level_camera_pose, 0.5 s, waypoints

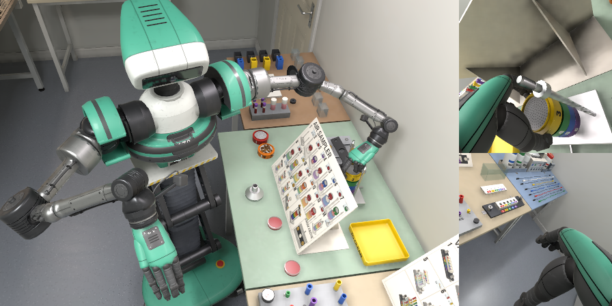R -126 780 388, 0 100 0, 50 0 -87, 96, tips 15 -12 123, 21 106 124, 4 106 125, -13 107 122, -28 104 102. L 492 1070 934, 5 99 -12, 91 1 42, 68, tips 16 -7 124, 24 -90 126, 6 -89 125, -10 -43 56, -22 -42 51. Base. Camera 1188, 1 72 69, 100 -2 0
R468695347500600500550500413096t500500500i500500500m500500500r500500500l500500500 L623767484505599488591501542068t500500500i500500500m500500500r500500500l500500500 B500500500

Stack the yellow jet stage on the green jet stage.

R468695347500600500550500414096 L623769484505599488591500541053t501485499i499507500m500508499
